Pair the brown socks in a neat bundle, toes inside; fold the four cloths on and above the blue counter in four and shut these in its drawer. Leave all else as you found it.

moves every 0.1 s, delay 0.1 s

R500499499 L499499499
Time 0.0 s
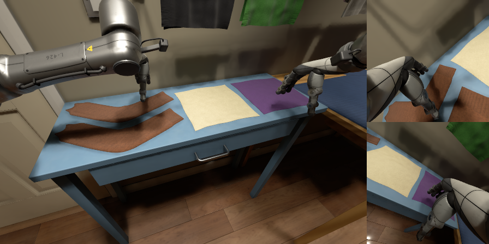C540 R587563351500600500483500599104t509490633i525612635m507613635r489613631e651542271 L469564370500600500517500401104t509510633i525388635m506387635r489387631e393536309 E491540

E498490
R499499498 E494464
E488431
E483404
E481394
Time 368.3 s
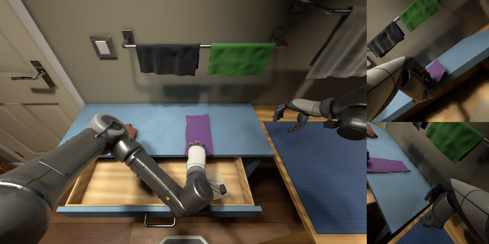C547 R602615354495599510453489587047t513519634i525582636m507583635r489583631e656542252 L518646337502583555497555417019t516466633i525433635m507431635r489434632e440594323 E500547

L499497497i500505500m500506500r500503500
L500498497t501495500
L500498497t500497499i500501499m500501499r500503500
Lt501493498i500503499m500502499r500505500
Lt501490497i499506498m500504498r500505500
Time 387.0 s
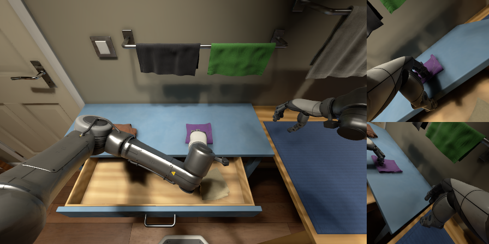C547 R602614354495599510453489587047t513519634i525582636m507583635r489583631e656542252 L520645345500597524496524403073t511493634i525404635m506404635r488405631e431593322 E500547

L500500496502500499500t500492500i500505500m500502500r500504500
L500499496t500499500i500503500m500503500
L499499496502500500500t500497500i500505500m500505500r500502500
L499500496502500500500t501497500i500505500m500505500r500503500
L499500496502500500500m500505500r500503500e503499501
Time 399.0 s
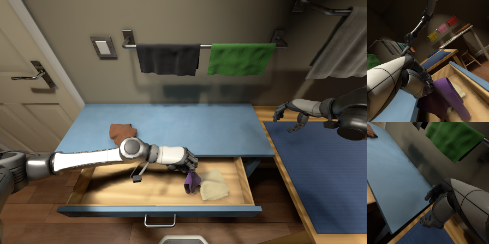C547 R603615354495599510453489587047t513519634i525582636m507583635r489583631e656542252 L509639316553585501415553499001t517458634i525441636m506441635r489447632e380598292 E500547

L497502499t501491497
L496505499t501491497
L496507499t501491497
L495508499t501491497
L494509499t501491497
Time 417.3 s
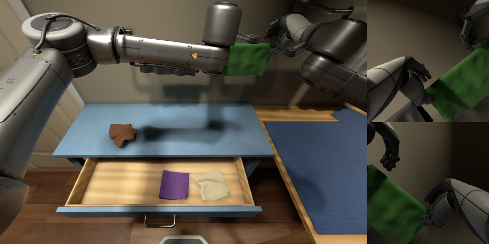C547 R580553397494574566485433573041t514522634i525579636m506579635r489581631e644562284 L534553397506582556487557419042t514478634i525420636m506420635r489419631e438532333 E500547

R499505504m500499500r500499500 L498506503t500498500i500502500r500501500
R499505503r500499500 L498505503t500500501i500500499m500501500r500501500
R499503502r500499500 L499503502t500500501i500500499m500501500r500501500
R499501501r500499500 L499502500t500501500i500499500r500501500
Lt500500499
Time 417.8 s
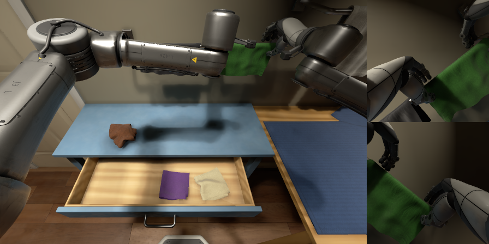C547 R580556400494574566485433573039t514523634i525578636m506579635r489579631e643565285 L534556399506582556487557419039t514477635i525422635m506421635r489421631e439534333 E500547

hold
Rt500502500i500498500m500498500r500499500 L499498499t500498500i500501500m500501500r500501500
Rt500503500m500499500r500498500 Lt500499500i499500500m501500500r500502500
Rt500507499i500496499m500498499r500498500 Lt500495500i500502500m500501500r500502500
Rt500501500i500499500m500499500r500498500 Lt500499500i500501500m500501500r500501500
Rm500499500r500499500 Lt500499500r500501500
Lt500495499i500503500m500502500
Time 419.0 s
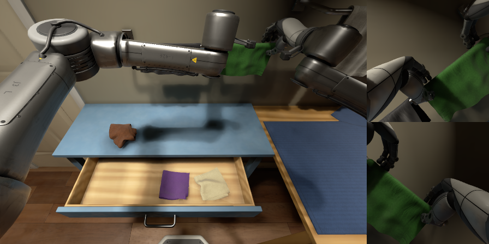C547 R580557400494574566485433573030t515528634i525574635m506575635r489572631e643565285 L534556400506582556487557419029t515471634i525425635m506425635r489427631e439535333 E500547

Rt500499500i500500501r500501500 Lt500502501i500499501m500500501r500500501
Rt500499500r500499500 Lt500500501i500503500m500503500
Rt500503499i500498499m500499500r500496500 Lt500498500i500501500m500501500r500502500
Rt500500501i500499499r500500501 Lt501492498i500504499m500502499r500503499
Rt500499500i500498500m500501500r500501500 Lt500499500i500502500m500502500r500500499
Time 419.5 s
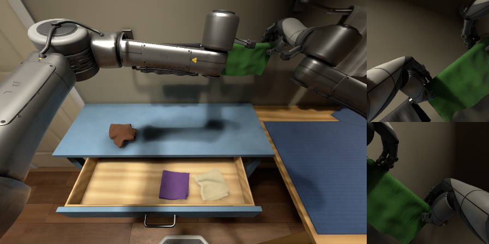C547 R580557400494574566485433573028t515529634i525572636m506574635r489571631e643565285 L534556400506582556487557419027t515470634i525427635m506427635r489428632e439535333 E500547

Rt500503500i500497500m500499500r500498500 Lt500499500i500501500m500501500r500501500
Rt500501500i500501500r500501500 Lt500495499i500502500m500501500r500502500
Rt500501500i500499500m500499500r500499500 Lt500501500i500500501m500501500r500501500
Rt500505499i500497500m500499500r500497500 Lt500502500i500499500m500499500r500501500
Rt500501500i500499500m500498500r500499500 Lt500497500i500501500m500501500r500502500
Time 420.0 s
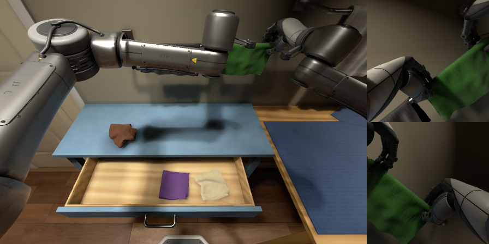C547 R580557400494574566485433573025t515531634i525570635m506573635r489571632e643565285 L534556400506582556487557419021t516466634i525429635m506429635r489431631e439535333 E500547

Rm500499500r500499500 Lt500501501i500502500r500499500
Rt500504499i500498499m500499500r500497500 Lt499500500i500501500m500500501r500501500
Rt500508498i500496499m500498499 Lt500495499i500503499m500502500r500503500
Rt500507498 Lt500498500i500502500m500501500r500501500
Rt500506499m500499500 Lt500501500i500499500
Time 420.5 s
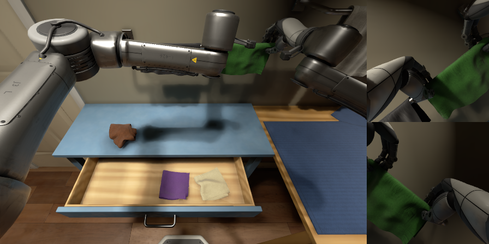C547 R580557400494574566485433573020t516534634i525568635m506571635r489566632e643565285 L534556400506582556487557419020t516467634i525431635m506429635r489433631e439535333 E500547

R498498499 Lt500496499i500502500m500501500r500502500
Ri499496499 Lt501491498i500504499m500503499
Rt500507498m500499500r500499500 Lt501492498
Rt500507498i500496499 Lt500492498
Rt500507498 Lt500492498i499504499r500501500
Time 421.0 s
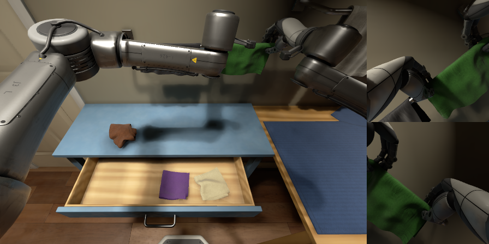C547 R580557400494574566485433573019t516534634i524568635m506570635r489565631e643565286 L534556400506582556487557419017t516465634i525432635m506433634r489435631e439535333 E500547

Rt500507498 Lt500492498
Rt500508498 Lt500492498
Rt500508498 Lt501492498
Rt500508498 Lt501492498
Rt500508498i499495499 Lt501492498
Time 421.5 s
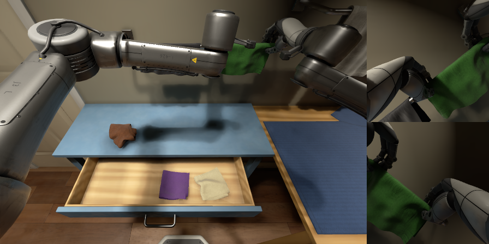C547 R580557400494574566485433573019t516534634i525568635m506569635r489565632e643566286 L534556400506582556487557419017t516465634i524432635m506433634r489436631e439535333 E500547

Rt500508498 Lt501492498
Rt500508498 Lt501492498
Rt501508498m500499500 Lt501492498m500501500
Rt501508498r500499500 Lt501492498
Rt501508498 Lt501492498
Rt501508498 Lt501492498
Rt501508498 Lt501492498r500501500
Rt501508498 Lt501492498
Rt501508498 Lt501492498
Rt501508498 Lt501492498
Rt501508498 Lt501492498
Rt501508498 Lt501492498
Rt501508498 Lt501492498
R498498498t501508498 Lt501492498
R498497498t501508498 L498498498t501492498
R498497497t501508498 L498497498t501492498
R499496497t501508498 L499496497t501492498i500505499
R499496497t501508498 Lt501492498
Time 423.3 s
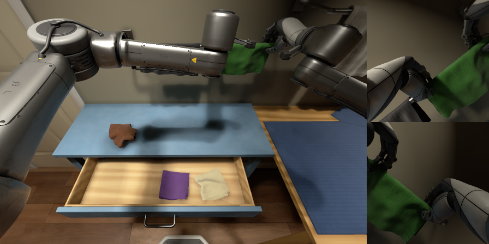C547 R580556400494574566485433573018t516534634i525568635m506568635r489564632e643565285 L534556399506582556487557419016t516465634i524432635m506434634r489437631e438534333 E500547

R499495496t501508498 L499496497t501492498
Rt501508498 L499496497t501492498m500501500
R499497498t500508498 Lt501492498
R499498499t500506499 L498498498t500492498r500501500
R499499499t500505499 L498499499t500493498
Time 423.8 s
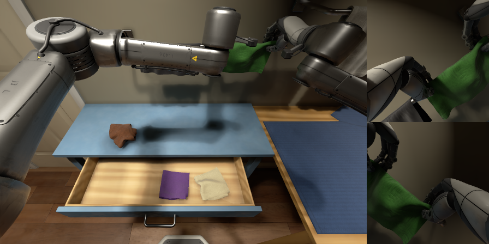C547 R580555399494574567485433573013t516537633i524565634m506568635r489564632e644564285 L534555399506582556487557419013t516463634i525434635m506434634r489437631e439534334 E500547

R499499499t500505499i500498500m500499500r500499500 L498498499t500494498m500501500
R499498498t500505499 L499498499t500494498i500503499
Rt500505499i500498500r500499500 Lt500495499
Rt500505499i500498500m500499500r500499500 Lt500496499
Rt500504499r500498500 Lt500497499
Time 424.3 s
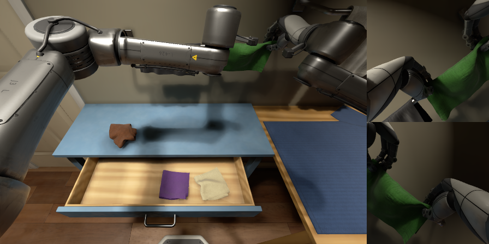C547 R580554398494574567485433573009t517540633i524562634m506567635r489563632e644564285 L534554398506582556487557419007t517459633i525436634m506435634r489438631e439533333 E500547

Rt500504499i500498500m500498500 Lt500496499i499502500r500501500
Rt500504499i500498499 Lt500497499
Rt500504499i500498499r500499500 Lt500497500
Rt500504499i500498499m500499500 Lt500497500m500501500
Rt500504499 Lt500497499
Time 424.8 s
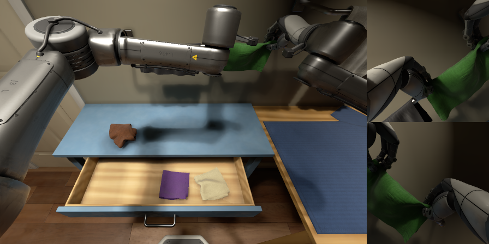C547 R580554398494574567485433573005t517541633i524560634m506565635r489561632e644564285 L534554398506582556487557419006t517459633i524437634m506435634r489439631e439533334 E500547

Rt500504499 Lt500496499i500502500m500501500r500501500
Rt500504499r500499500 Lt500496499m500501500
Rt500504499 Lt500496499
Rt500504499m500499500 Lt500496499i500503499m500501500r500501500
Rt500504499i500498500 Lt500496499
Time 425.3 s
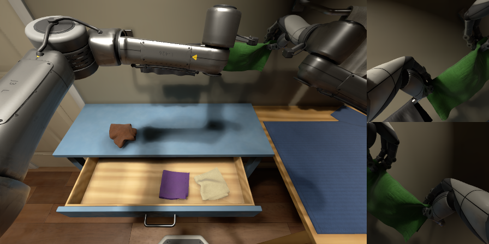C547 R580554398494574567485433573004t517542633i525560634m506565635r489560632e644564285 L534554398506582556487557419004t517458633i524438635m506437634r489440631e439533334 E500547

Rt500504499 Lt500496499
Rt500504499r500499500 Lt500496499m500501500r500501500
Rt500504499m500499500 Lt500496499
Rt500504499i499498500 Lt500496499
Rt500504499 Lt500496499
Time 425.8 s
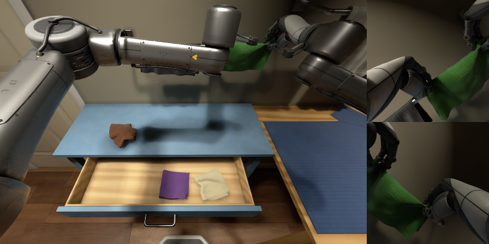C547 R580554398494574567485433573003t517542633i525560634m506564635r489559632e644564285 L534554398506582556487557419003t517457633i524438635m506438634r489441631e439533334 E500547

Rt500505499r500499500 Lt500496499i500503499
Rt500505499i500497499m500499500 Lt500496499
Rt500505499 Lt500496499
Rt500505498m500498499r500499500 Lt500496499
Rt500506498 Lt500496499
Rt500506498 Lt500495499m500501500
Rt500506498 Lt500495499
Rt500506498m500499500 Lt500495499r500501500
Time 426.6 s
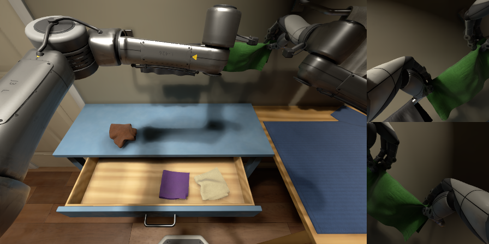C547 R580554398494574567485433573002t517543633i525559635m506562634r489557632e644564285 L534553398506582556487557419003t517457633i525438635m506438635r489441631e439533334 E500547

Rt500506498 Lt500495498i499503499
Rt500506498 Lt500495498i499504499
Rt500506498 Lt500495498
Rt500506498 Lt500495499m500501500
Rt500506498 Lt500495499
Rt500506498 Lt500495498
Rt500507498i499496499 Lt500494498i500504499m500502499r500501500
Rt500508497m500498499 L498501501t500493498i500505499
R499500500t500508497 L498501500t500492497
Rt500508497i500496498 Lt500493497
Rt500508498 L499501500t500493498i499505498
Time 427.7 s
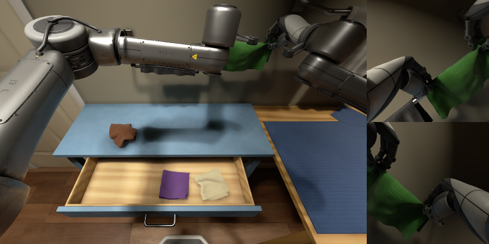C547 R580554398494574567485433573001t518544633i524559635m506562634r489557632e644564285 L534553398507582557487557419000t518455633i525439635m506440634r489443631e439533334 E500547

R499500500t500508498 Lt500493498
Rt500507498 Lt500493498
R499500500t500507498 L499501500t500494498
R499499499t500507498 L498500499t500494498
Rt500507498i499495499 Lt500494498
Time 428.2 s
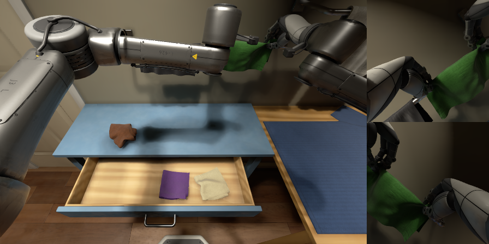C547 R580553398494574567485433573000t518544633i525559635m506562634r489557632e644563285 L534553398506582557487557419000t518454633i525439635m506440634r489443631e439533334 E500547

Rt500507498r500499500 L499500499t500494498
Rt500507497 Lt500494498
R498499499t500508497i499494498m500497500 L499499499t500494498
Rt500508497 Lt500494498
R499499499t500508497 Lt500494498
R499498498t500508497r500499500 L499499498t500494498
Rt500508497 Lt500494498
Rt500508497m500498499 Lt500494498
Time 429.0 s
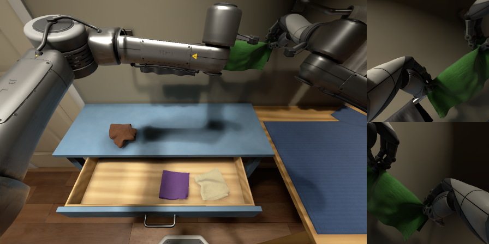C547 R580553397494574566485433573000t518544633i525559635m506561635r489556632e644563284 L534553397506582556487557419000t518454633i525439635m506440634r489443631e439533333 E500547

Rt500508498 Lt500494498
Rt500508497 Lt500494498
Rt500508497 Lt500494498m500502500r500501500
Rt500508497 Lt500494498
Rt500508497 Lt500494498
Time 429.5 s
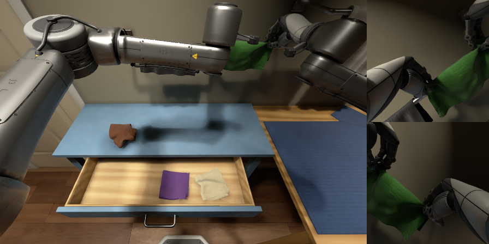C547 R580553397494574566485433573000t518545633i525559635m506561635r489555632e644563284 L534553397506582556487557419000t518454633i525439635m506440635r489443631e439533333 E500547

Rt500508497 Lt500494498i499506498m500502499
Rt500508497 Lt500494498
Rt500508497 Lt500494498
Rt500508497 Lt500493497
Rt500508497 Lt500493497
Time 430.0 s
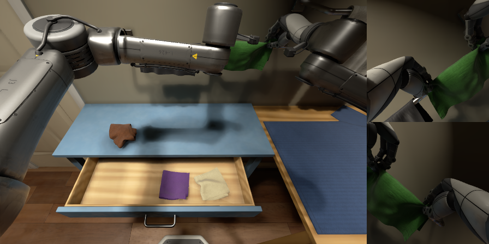C547 R580553397494574567485433573000t518544633i525559635m506561635r489555632e644563284 L534553397506582556487557419000t518454633i525440635m506440635r489444631e439533333 E500547

Rt500508497 L498498498t500494498
R499497498t500508497 L498497498t500493498
R499495497t500508497 L499495497t500493498
R499494496t500508497 L499494496t500493497
R499493496t500508497m500498499 L499493496t500493497
R499492495t500508497 L499492496t500493497e502493499
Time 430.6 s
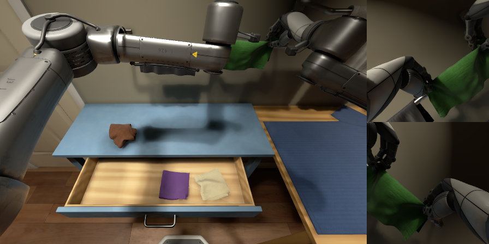C547 R580552396494574566485433573000t518545633i525559635m506561635r489555632e645562284 L534551396506582556487557419000t518454633i525440635m506440635r489444631e438532333 E500547

R499491495t500508497 L499491496t500493498
R498491495t500508498 L499490495t500493498
R498491495t500508498 L498491495t500493498
R499491495t500508497 L498491496t500493497
R499492495t500508497i498493498e500492501 L499492496t500493497
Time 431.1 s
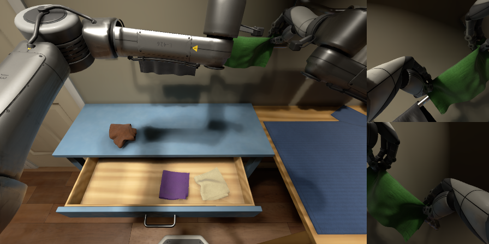C547 R580548394494574567485433573000t518545633i525559635m506561635r489555632e645559283 L534547395506582556487557419000t518454633i525440635m506440635r489444631e438529332 E500547

R499493496t500508497m500498499r500499500 L499492496t500493497
R499493496t500508497 L499493497t500493497
R499494497t500508497 L498495497t500493498
Rt500509497 L498497498t500493498
R498498498t500509497 Lt500493498
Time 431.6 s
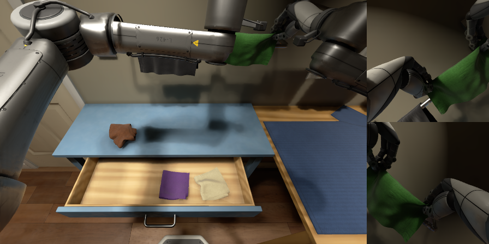C547 R580545393494574567485433573000t518545633i525559636m506560634r489555632e646556283 L534544394506582556487557419000t518454633i525440635m506440634r489444631e438527332 E500547

Rt500509497 L499498499t500493497
Rt500509497 Lt500493497
Rt501509497 L499499498t500493497
Rt501509497 Lt500493497
Rt501509497 Lt500493498
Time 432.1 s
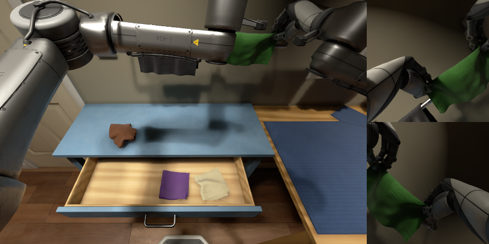C547 R580545393494574567485433573000t518545633i525559636m506560634r489554632e646556282 L534544394506582556487557419000t518454633i525440635m506440634r489444631e438527332 E500547

Rt501509497 Lt500493498
Rt501509497 Lt500493498
Rt501509497 Lt500493497
Rt501509497 Lt500493497
Rt501509497 Lt500493497
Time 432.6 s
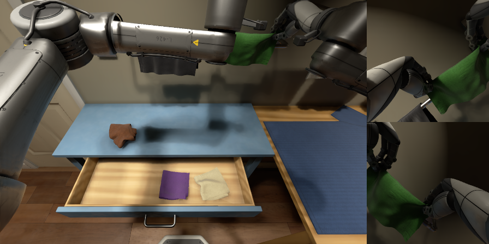C547 R580545393494574566485433573000t518545633i525559636m506560634r489554632e646556282 L534544394506582556487557419000t518454633i525440635m506440634r489444631e438527332 E500547

Rt501509497 Lt500493497
Rt501509497 Lt500493498
Rt501509497 Lt500493498
Rt501509497 Lt500493498
R499498499t501509497m500498500 L499498498t500493497
R499494498499500500500t501509497 L499494497501500500500t500493497
R499490496t501509497 L499490496t500493497
R499485495499500500500t501509497i499492497m500497499 L498487494502500500500t500493497
R499483494498500500500t501509497 L498485493t500493498
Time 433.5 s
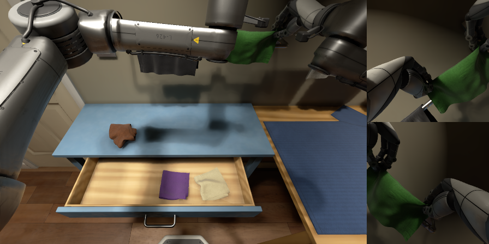C547 R580543392494575566485434574000t518545634i525559636m507560635r489554632e646554282 L534542393506582557487557419000t518454633i525440635m506440634r489444631e439526332 E500547

R499481493498500500500t501509497 L498484492502499500500t500493498
R499481493498500500500t501509497r500499500 L499483491502499501500t500493498e503490498
R499482492498500500500t501509497 L499484490502500501500t500493497e502487497
R499483491498500500500t501509497 L498485490502500500500t500493497e501491498
R498486491498500500500t501509497 L498487489t500493497
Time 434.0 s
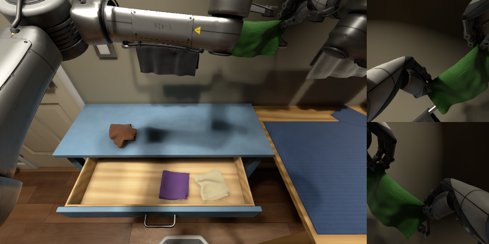C547 R580534389493578563485437576000t518545634i525559636m507560635r489554632e646547282 L534534389505580560487560421000t518454633i525440635m506440634r489444631e439521331 E500547

R499489491498500500500t501509497 L499490490t500493497
R499493490498500500500t501509497 L498493490t500493498
R498494489t501509497 L498495488t500493498
R497495487499500500500t501509497 L498495486t500493498
R497495486t501509497 L497495486499500500500t500493497
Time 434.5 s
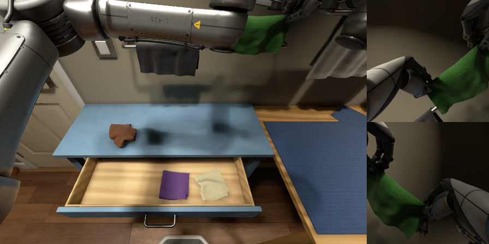C547 R580530385493579560485439578000t518545634i525559636m507560635r489554632e647542280 L533530384506579561487561422000t518454633i525440635m506440634r489444631e438519330 E500547

R497495485499500500500t501509497 L496496485t500493497
R496496485t501509497 L496496485499500500500t500493497
R496497486499500500500t501509497 L496497486t500493498e499495498
R496497487t501509497 L496497487499500500500t500493498
R496497488499500500500t501509497 L496497488498500501500t500493498
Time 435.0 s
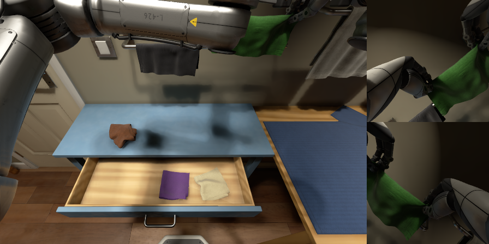C547 R579528378493580559486441579000t518545634i525559636m507560635r489554632e649539276 L532529377506580560487560421000t518454633i525440635m506440634r489444631e437517329 E500547

R495498489498500500500t501509497 L495498490t500493497
R494500491t501509497 L494501492498500500500t500493497
R493503493499500499500t501509497 L493504493t500493497
R492506494498500499500t501509497 L492506494498499500500t500493497
R491509494498500500500t501509497 L491509493t500493497
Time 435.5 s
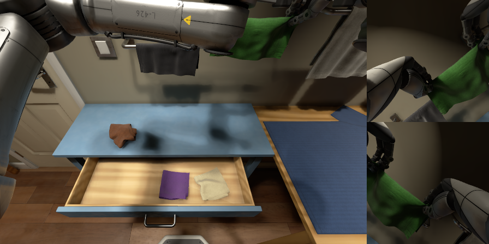C547 R576529373494582557485442580000t518545634i525559636m507560635r489554632e649538274 L530529373505582557487557419000t518454633i525440635m506440634r489444631e435516329 E500547

R490512494t501509497 L490512493498500500500t500493498
R489514494498500500500t501509497 L489514494t500493498
R488516494t501509497 L488516495498500500500t500493498
R487517495498499500500t501510497e498507507 L487517495498500500500t500493497e489509501
R487518496498499500500t501510497e497508508 L487518496498500500500t500493497e487510501
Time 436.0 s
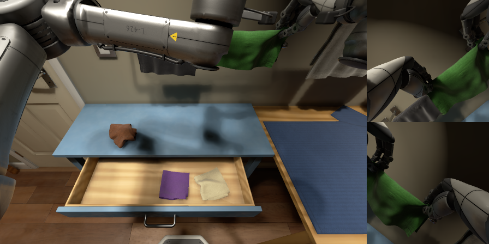C547 R571537371493583555485445582000t518545634i525559636m507560635r489554632e649540277 L525537370505584554487555417000t518454633i525440635m506440634r489444631e431520330 E500547

R487518496498500500500t501510497 L487518496498500500500t500493497e488511501
R487518497t501510497 L487519497t500493498e489513501
R487518498499500500500t501510496 L487518498499500500500t500493498e487514501
R487518499t501510496 L487518499499500500500t500493498e488513500
R486519499499500500500t501510496 L487519499t500493497e488513500
